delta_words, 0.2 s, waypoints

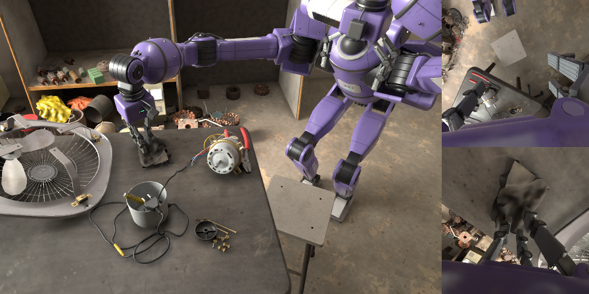R -239 680 785, 2 100 2, -81 3 -59, 18. L 320 427 741, 0 100 0, 78 0 -62, 128. Camera 1433, 0 67 74, 100 0 0

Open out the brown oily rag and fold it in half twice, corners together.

R down 12 tipaway 1 tipright 1 close 11 L right 0
